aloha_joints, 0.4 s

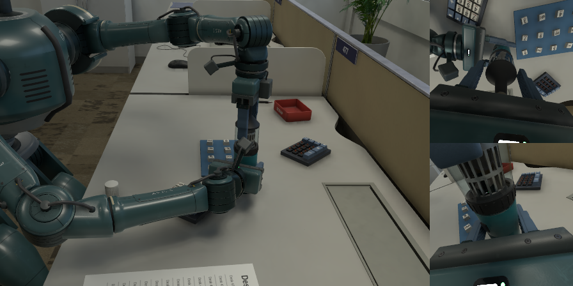R joints 56 18 -62 63 -51 47 -80, 571 66 55, 9 97 -22, 100 -10 -1, 53. L joints 98 9 -86 57 -86 98 -137, 569 47 159, 1 -1 -100, 9 100 -1, 67. Torso joints 251. Base. Camera 694 -758 528, -21 87 -45, 97 25 2
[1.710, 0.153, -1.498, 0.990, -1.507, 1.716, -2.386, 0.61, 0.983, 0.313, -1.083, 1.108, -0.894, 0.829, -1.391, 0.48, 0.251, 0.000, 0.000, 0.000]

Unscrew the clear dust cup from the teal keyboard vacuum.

[1.711, 0.151, -1.498, 0.988, -1.510, 1.720, -2.505, 0.14, 0.983, 0.312, -1.083, 1.107, -0.896, 0.828, -1.394, 0.40, 0.251, 0.000, 0.000, 0.000]
